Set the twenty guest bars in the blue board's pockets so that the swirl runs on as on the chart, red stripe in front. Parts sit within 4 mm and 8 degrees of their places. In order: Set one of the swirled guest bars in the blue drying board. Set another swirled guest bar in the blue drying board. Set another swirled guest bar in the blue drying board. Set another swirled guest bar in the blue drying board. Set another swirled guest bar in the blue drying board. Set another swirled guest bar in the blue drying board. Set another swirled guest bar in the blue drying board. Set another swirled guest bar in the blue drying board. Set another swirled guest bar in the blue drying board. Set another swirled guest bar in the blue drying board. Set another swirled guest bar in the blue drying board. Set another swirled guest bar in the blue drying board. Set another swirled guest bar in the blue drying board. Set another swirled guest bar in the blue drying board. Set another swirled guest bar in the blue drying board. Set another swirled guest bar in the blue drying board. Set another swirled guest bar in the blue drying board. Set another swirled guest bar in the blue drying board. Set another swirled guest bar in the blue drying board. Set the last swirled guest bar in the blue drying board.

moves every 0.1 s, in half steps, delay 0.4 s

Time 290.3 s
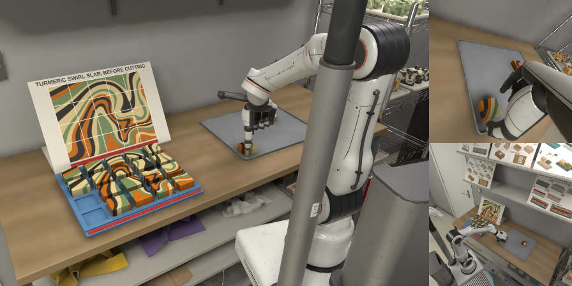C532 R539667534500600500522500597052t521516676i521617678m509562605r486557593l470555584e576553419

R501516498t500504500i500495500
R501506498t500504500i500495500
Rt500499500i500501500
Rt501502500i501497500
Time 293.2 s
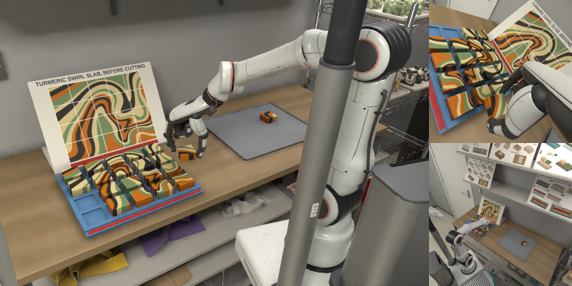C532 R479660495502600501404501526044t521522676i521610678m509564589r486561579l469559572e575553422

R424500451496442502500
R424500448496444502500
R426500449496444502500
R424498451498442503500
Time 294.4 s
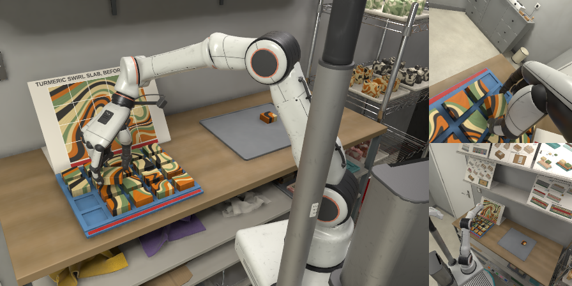C532 R431660464500600501445501417044t521522676i521610678m509564589r486561579l469559572e532568445

R488512489500490500500
R497504498500498500500
hold
hold
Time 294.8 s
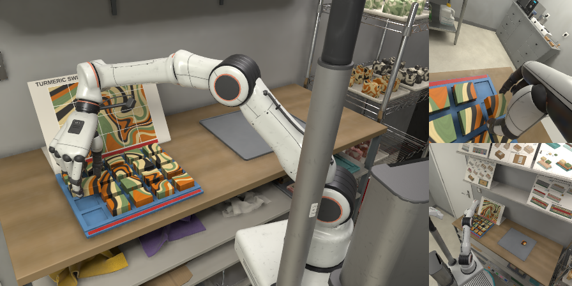C532 R417663454500600500478500402044t521522676i521610678m509564589r486561579l469559572e512584448

hold
hold
R504496498
hold
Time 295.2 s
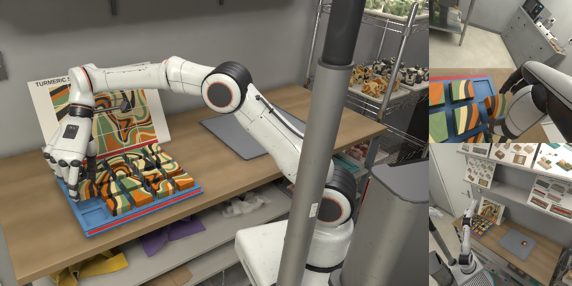C532 R415665454500600500481500402044t521522676i521610678m509564589r486561579l469559572e511586448

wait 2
R501518498t499508500i502492500
R501536498500498500500
R501540498
R501528498
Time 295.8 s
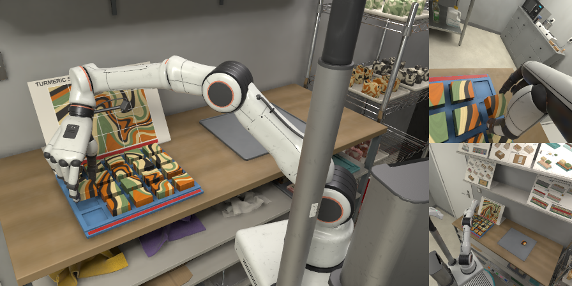C532 R416664454500600500481500402044t521522676i521610678m509564589r486561579l469559572e512585448

R503518500
R503510500
Rt502508499i500492499
hold
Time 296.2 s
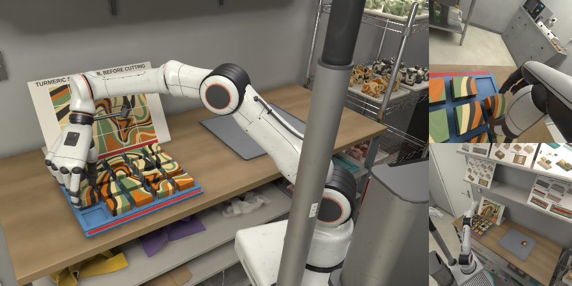C532 R415672454500600500482500402044t520522677i522610678m509564589r486561579l469559572e510587448

hold
Rt501506499i500494499
Rt500502500i500498500
Rt500499500i500501500
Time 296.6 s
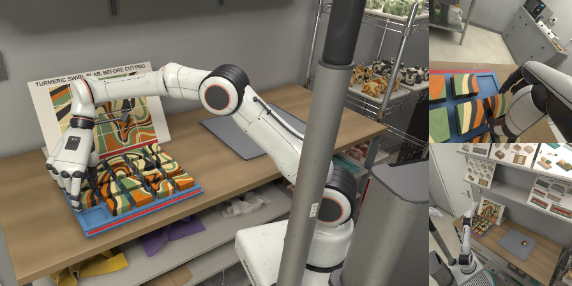C532 R415673454500600500482500402044t520522677i522610678m509564589r486561579l469559572e510588448

Rt500499500i500502500
Rt500498500i500503500
Rt500498500i500503500
Rt500497500i500504500
Ri500505500
hold
Rt500498500i500504500
R503498500i500503501
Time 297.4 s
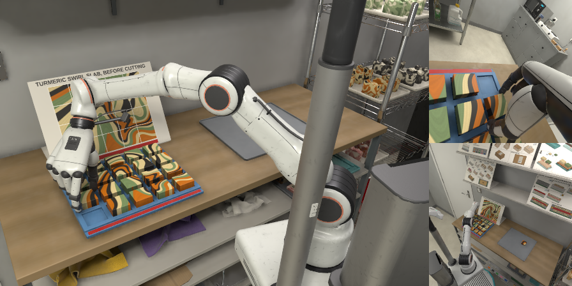C532 R415673454500600500482500402047t520519676i522611678m509564589r486561579l469559572e510588448

R503482500
R506462502500502500500t500495500i500504500m500499503r501499502l500499502
R522444517500512500500t500497500i499501499m500498509r501496505l500497504
R542440537500524500500t501499500i500499499m500497511r500497509l501496506
R564452558500536500500t501501500i500498500m500499510r499500506l501498507
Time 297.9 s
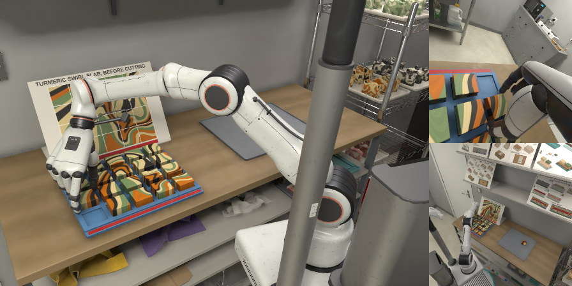C532 R415673454500600500482500402052t520518676i522617678m509564589r486561579l469559572e510587448

R580472570500546500500i500499500m500500506r499499504
R586486575500550500500m500501504r500500503l501500505
R585492576500550500500r500500503l501500503
R585496576501550498500r500500503l501500502
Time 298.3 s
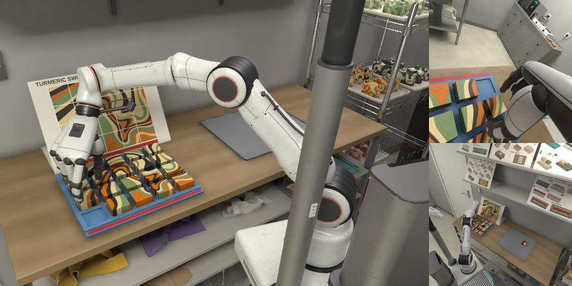C532 R420663458500600500473500404054t520514676i522618678m509562598r487558585l469556577e516581448

R585498577501548498500r500500503l500500501
R585498577503548500500r500499502
R587498578503548500500m500500501
R585498577501548498500
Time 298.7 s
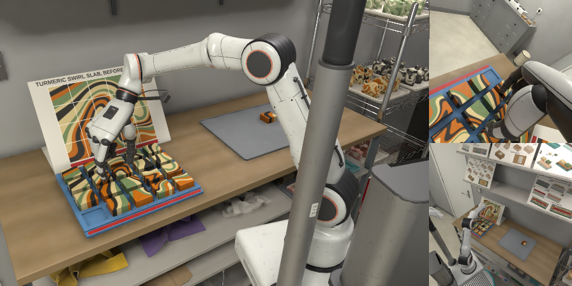C532 R437660474499600499440499420053t521515676i522617678m509562605r486558591l470555583e535567448

R585498577501548498500
R585498577501550498500
R585498577504550498500
R584498578504548498500
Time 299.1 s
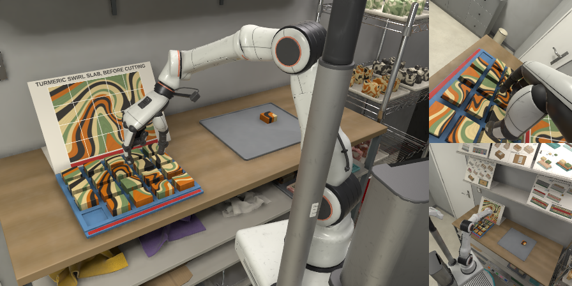C532 R458660494499600499412499452053t521515676i522617678m509562605r486557594l469555584e554559445

R584496578502548497500
R584498578502548497500
R584498578504548498500
R585498576502550497500
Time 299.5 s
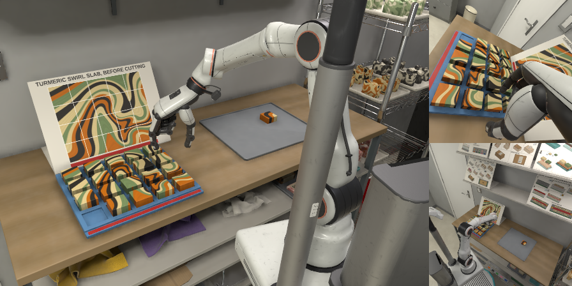C532 R476660511499600499401499489053t521515676i522617678m509562606r486557594l469555584e563556440

R586498579502550497500
R584498578504550498500
R584498578504550498500
R583496580502550497500
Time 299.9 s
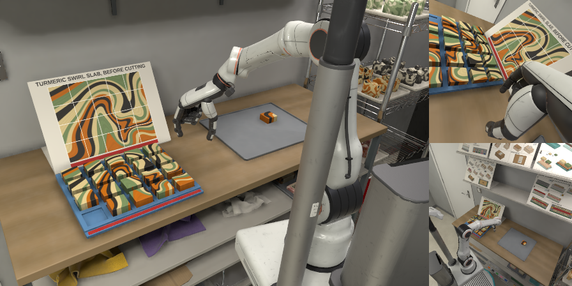C532 R494660528499600499403499526053t521515676i522617678m509562606r486557594l469555584e568555438

R583496580502548497500
R583498580502548497500
R583498580502550497500
R583498580502550497500
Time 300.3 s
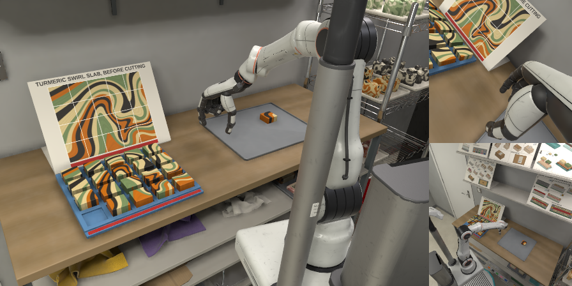C532 R513660545498600499421499561053t521515676i522617678m509562606r486557594l469555584e570555439

R584496581504550495500
R583498580504550495500
R580498580504548495500
R580502580502548497500
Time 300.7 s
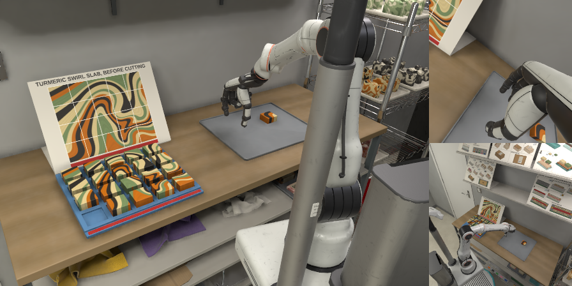C532 R531660562498600498449501586053t521515676i522617678m509562606r486557594l469555584e571556444

R580506577502548497500
R573516570504544495500
R561524558504538495500
R540528540504524495500
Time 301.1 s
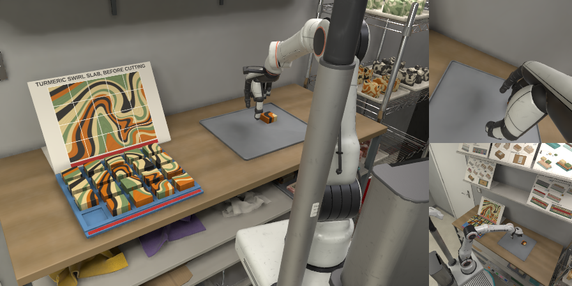C532 R548660578499600499480501598053t521515676i522617678m509562606r486557594l469555584e571558451

R523526522504512495500
R508516509
hold
R498498499501500498500
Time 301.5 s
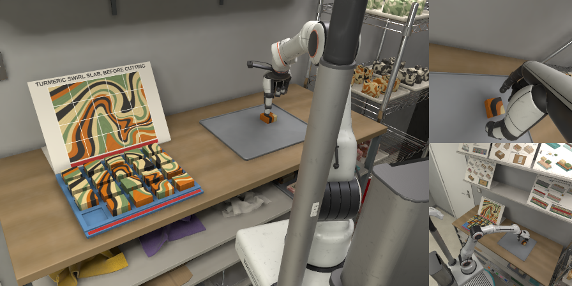C532 R563663593498600499513501599053t521515676i522617678m509562606r486557594l469555584e572563463

R498498499
hold
hold
hold
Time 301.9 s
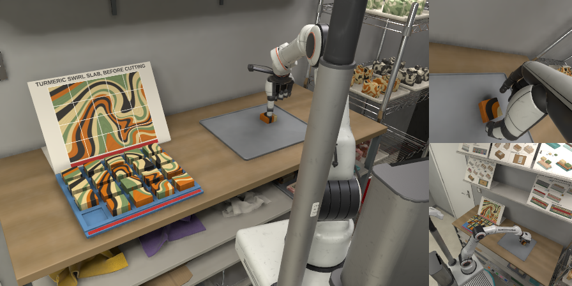C532 R567667596500600500519500598053t521515676i522617678m509562606r486557594l469555584e572565466

R498498499
hold
R500500497
hold
hold
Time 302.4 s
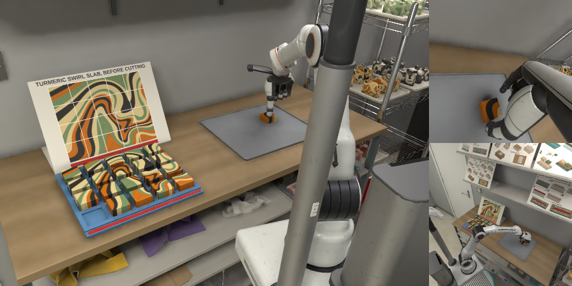C532 R566667596500600500519500598053t521515676i522617678m509562606r486557594l469555584e572565466

R501514496
R500532493t501503500i500497500
R500538493t501505500i500495500
R500528497t500505500i500495500
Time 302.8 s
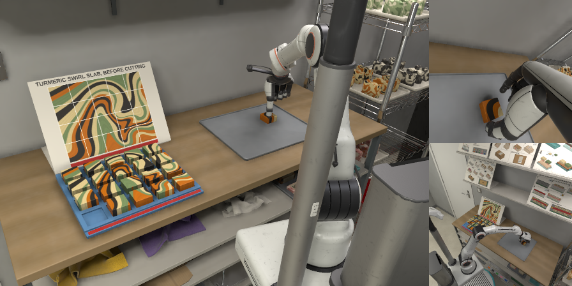C532 R566668596500600500519500598053t521515676i522617678m509562606r486557594l469555584e572565466

R501516498t500505500i500495500
R501506498t500504500i500495500
Rt500499500i500501500
Rt500503500i500497500m500500499r500500499
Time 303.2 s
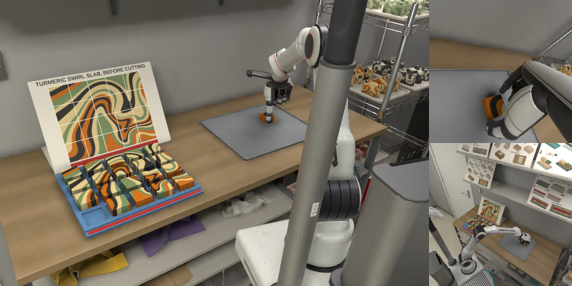C532 R566674595500600500519500598048t522519676i522613678m509562606r486557594l469555584e571566468

Rt500507500i500493500m500499495r500500496l501501497
Rl501501496
R501496498t500508499i501491499m500500495r500500496
R501480498t500508499m500500495r500500496l501501496
R498458496500498500500m500500496r500500496
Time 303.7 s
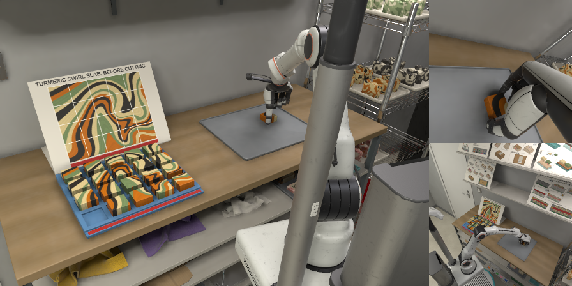C532 R566676595500600500519500598045t522521677i521612678m509562606r486557593l469555584e571566468

R484438481500490500500m500500496r500501496l501501497
R469434462500480500500m500500496r500501496l500501497
R447448440500466500500m500500496r500501496l500501497
R430470423500456500500m500500496r499501496l500501497
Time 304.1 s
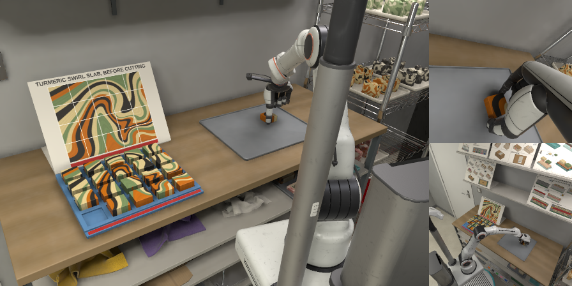C532 R566673595500600500519500598043t521522677i522610678m509562598r486557587l470557579e572565467

R422486414497450500500
R422492411497450500500m500502498r499502498l500501498
R423498412498450503500
R423500410498450503500
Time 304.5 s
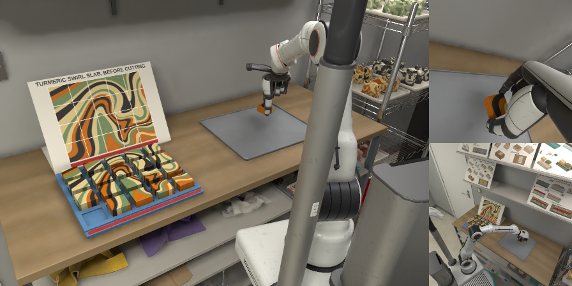C532 R560662588500600501504499600043t521522677i522610678m509562593r486558583l470558575e572561457

R422498411498448503500t501508499m500501499r500502499
R422498411496448502500
R423500412495450504500
R422500411495450504500
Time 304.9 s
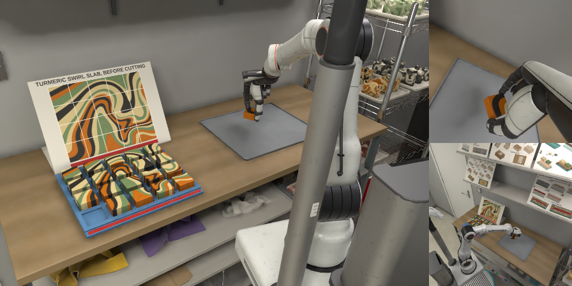C532 R541660567501600502463499593044t521522677i522610678m509564590r485560580l469560572e572555442

R422498414498450503500
R422500411496450502500
R422500411495450504500
R422500411495448504500
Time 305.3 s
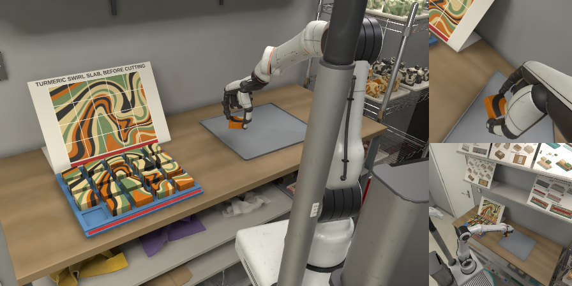C532 R525660550501600501434500575044t522522677i522610678m509564589r486561579l469560572e572554435

R423500412496448502500
R423500412496450502500
R422498414496450502500
R422498414496450502500
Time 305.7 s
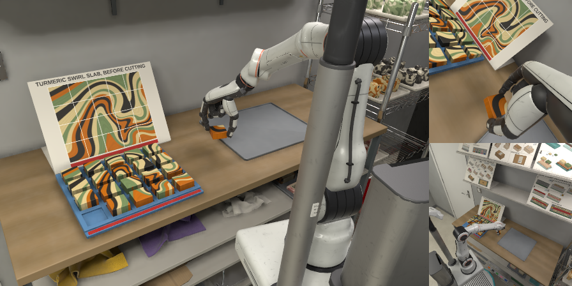C532 R508660531501600501411500545044t522522677i522610678m509564589r486561579l469560572e572554431

R423500412496450502500
R423500412496450502500
R423498412496450502500
R423500412496450502500
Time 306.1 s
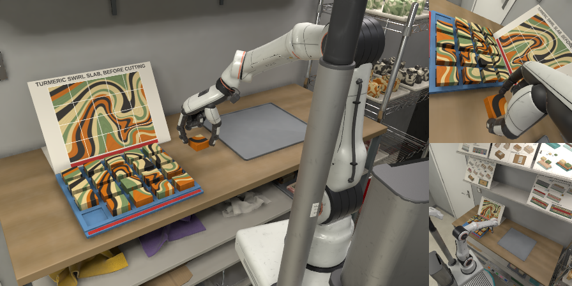C532 R491660513501600502400501509044t522522677i522610678m509564589r486561579l469560572e570554431

R423500412496450502500
R423500412496450502500
R423500412496450502500
R424500415496450502500
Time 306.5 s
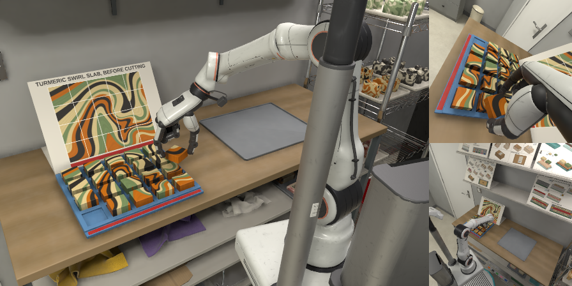C532 R472660491501600501406502466044t522522677i522610678m509564589r486561579l469560572e562555435

R423498412496450502500
R423500412496450502500
R423502412499450502500
R424504415499452502500
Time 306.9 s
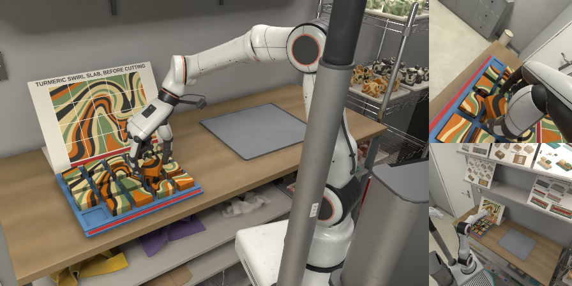C532 R455660473501600501425501434044t522522677i522610678m509564589r486561579l469560572e550558440

R430506420497454500500
R442510431497460500500
R457516450497472500500
R476518472499484502500
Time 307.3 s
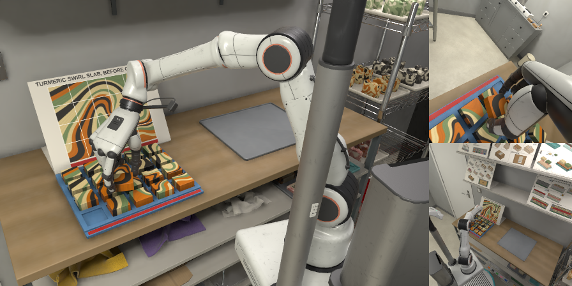C532 R437660454500600501456501410044t522522676i522610678m509564589r486561579l469560572e533566441

R491510488
R499502494
hold
R503498500499500502500
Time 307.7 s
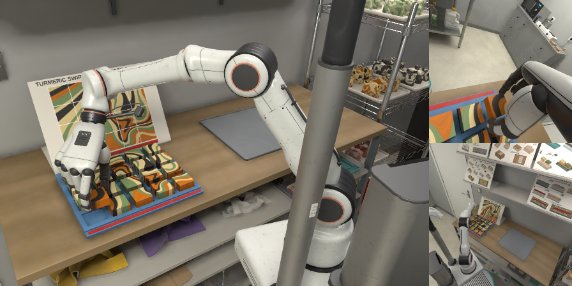C532 R426663440501600501481501402044t522522676i522610678m509564589r486561579l469560572e521574440

hold
hold
hold
hold
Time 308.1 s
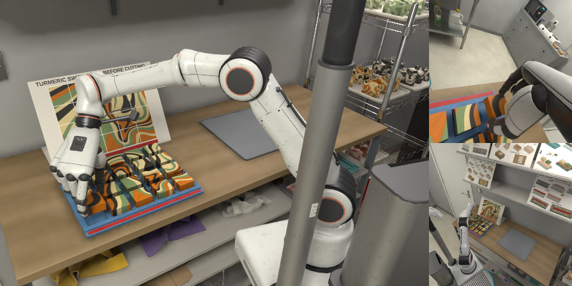C532 R425664439500600500482500402044t522522676i522610678m509564589r486561579l469560572e520574440

hold
R504496501
hold
R503498500
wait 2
R501518498
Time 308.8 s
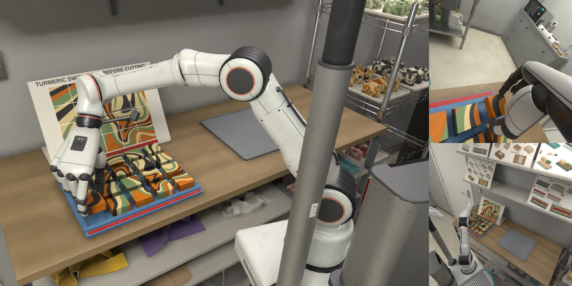C532 R425664440500600500482500402044t522522676i522610678m509564589r486561579l469560572e521574440

R500538497
R500542497
R501530498
R503518500
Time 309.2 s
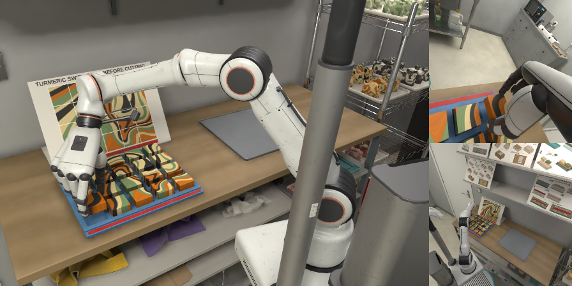C532 R425665440500600500482500402044t522522676i522610678m509564589r486561579l469560572e520574440

R503508500
R502504501
hold
hold
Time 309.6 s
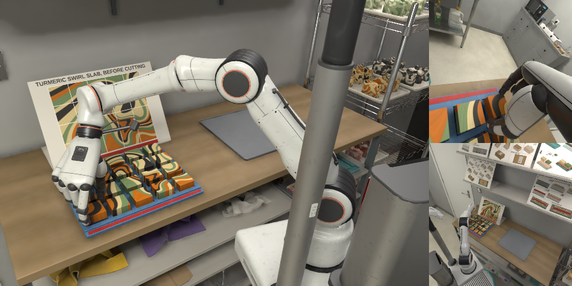C532 R425673439500600500482500402044t522522676i522610678m509564589r486561579l469560572e518576441

Rt501504500i500496500
Rt499500500i499500500
Rt500499500i500501500
Rt500498500i500502500
Rt500498500i500503500
Rt500498500i500504500
Rt500498500
Rt500497500i500505500
hold
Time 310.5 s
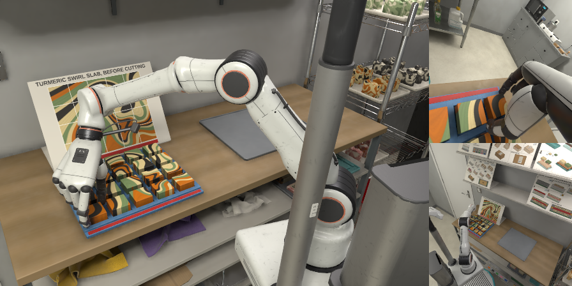C532 R424673439500600499482499402047t522519676i522610678m509564589r486561579l469560572e518576441

hold
R503494500i499503501
R504476501t499497500r501500500l499500500
R503448502500502500500t500499500i500499500
R504424505500504500500t500501500m500498507r500498506l500498505
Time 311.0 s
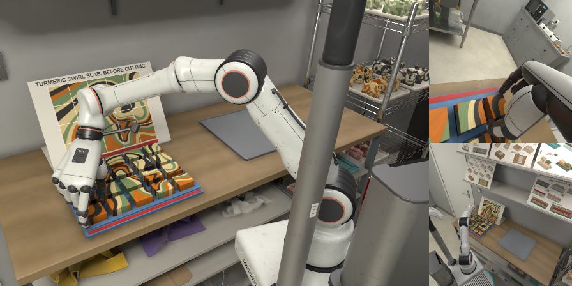C532 R424673439500600500482500402050t522518676i522614678m509564589r486561579l469560572e518576441

R509410514500510500500t500499500i500501500m500497511r499498505l501498504
R517404530500518500500t500499500m500498511r499497509l501499506
R527410548500528500500m500500508r500500506l501499503
R534422565498540499500m500500505r500500505l502497505
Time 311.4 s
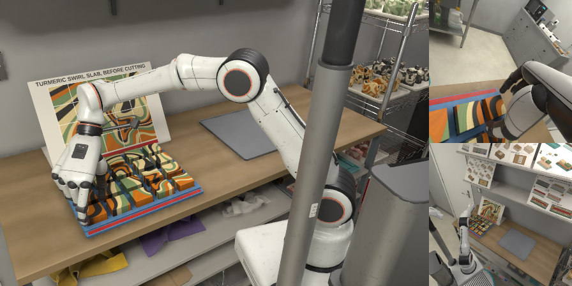C532 R425666440500600500481500402053t522516676i522615678m509564589r487561580l468559572e521574440

R541440578498548499500r500500503l501498504
R547456588501552498500m500500502r500500503l501499504
R548470589501554498500r500499502
R547482588500554500500r500499502l500500502
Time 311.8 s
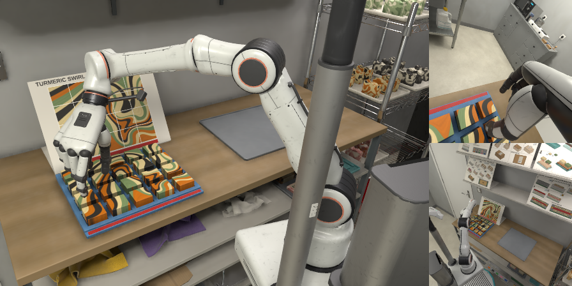C532 R429646448499600500465500406052t522516676i521617678m509562603r486558589l469557579e532566441

R547490590502554501500
R547494590503554500500
R547498590503554500500
R545500589503554500500
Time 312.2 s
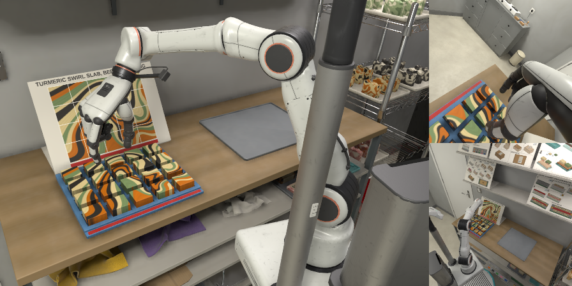C532 R437638464500600499435499424052t522515676i521617678m509562605r486558593l470555584e543561441

R547500590503554500500
R547502590504554498500
R545504584506552499500
R540506577504548501500
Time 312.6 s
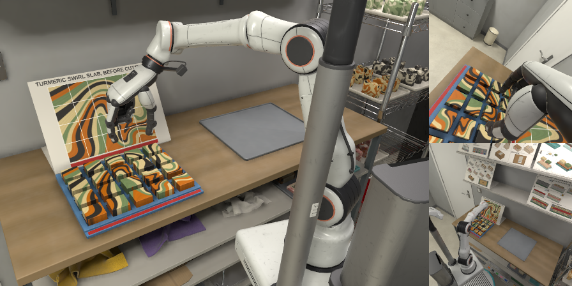C532 R448637487500600498407499462053t522515676i521617678m509562606r486557594l469555585e556557439

R533512560503536500500
R523516540504524498500
R513512522504514498500
R505504506
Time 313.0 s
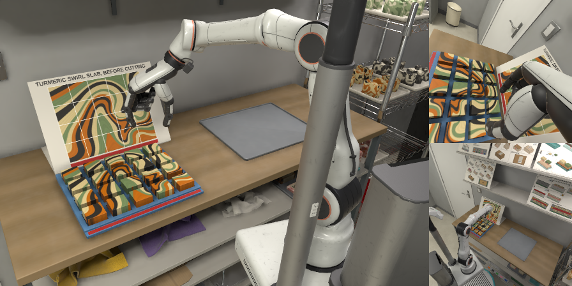C532 R457638506500600498400500502053t522515676i521617678m509562606r486557594l469555585e561555437

hold
hold
hold
hold
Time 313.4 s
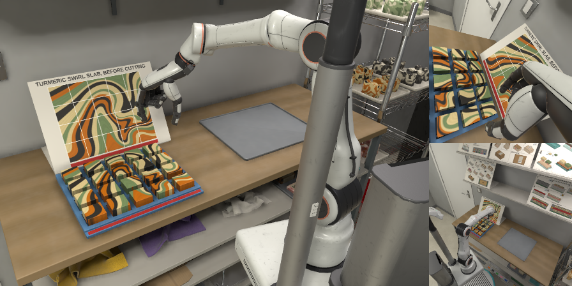C532 R461640514500600499402500519053t522515676i521617678m509562606r486557594l469555585e562555437

R503498500
hold
hold
hold
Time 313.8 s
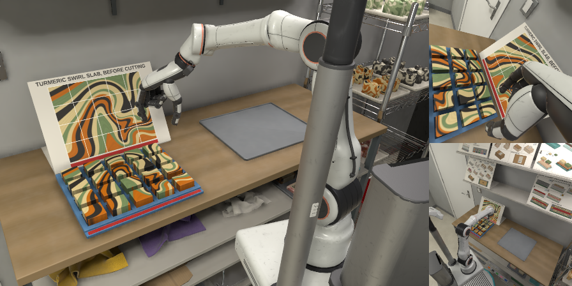C532 R461641514500600500402500519053t522515676i521617678m509562606r486557594l469555585e562555437

hold
hold
hold
hold
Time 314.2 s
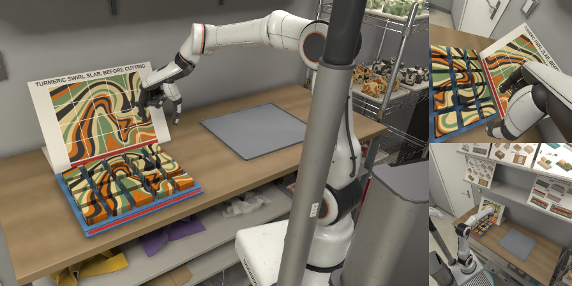C532 R461641514500600500402500519053t522515676i521617678m509562606r486557594l469555585e562555437

hold
hold
